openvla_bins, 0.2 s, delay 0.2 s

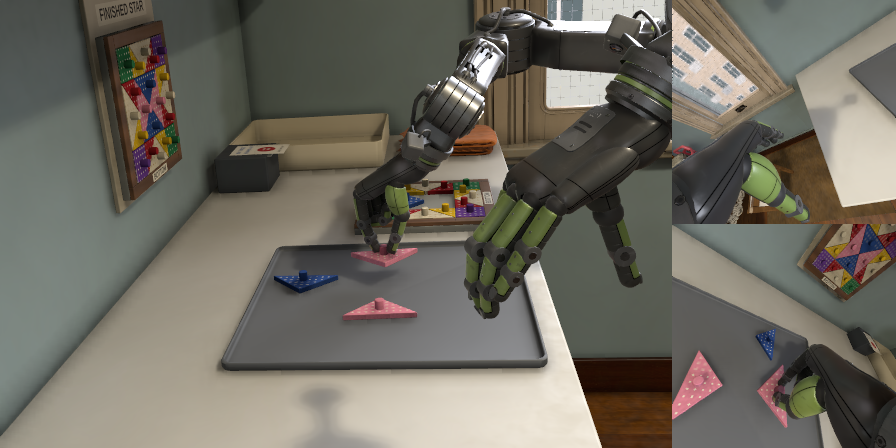R 68 28 1120, 8 94 33, -89 -8 45, 1, tips 15 35 124, 16 58 126, 7 44 68, -10 40 60, -21 40 54. L 168 44 598, 8 94 33, 99 -11 8, 96, tips 15 12 123, 21 -106 124, 4 -106 125, -13 -107 122, -28 -104 102. Base. Camera 1223, -8 -94 -33

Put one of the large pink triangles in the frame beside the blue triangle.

140 109 167 128 128 128 0 128 128 128 128 128 128 128 128 128 128 128 128 128 128 128 128 128 128 128 128 128 255 128 128 128 128 128 128 128 128 128 128 128 128 128 128 128 128 128 128
